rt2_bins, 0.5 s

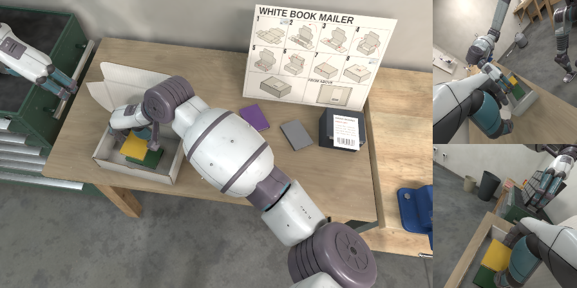R 650 44 987, 1 3 -100, 17 99 3, 64, tips 20 13 153, 30 97 155, 6 98 155. L 703 243 1109, 17 -4 -98, 25 97 1, 37, tips 22 -29 153, 30 -87 155, 5 -87 155. Base. Camera 302 -221 1698, 46 5 -89, 15 -99 2

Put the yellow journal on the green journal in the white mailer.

0 130 129 70 128 129 126 149 128 125 128 128 130 128 128 129 129 128 128 128 128 128 128 175 128 128 128 128 128 128 128 128 128 128 128 128
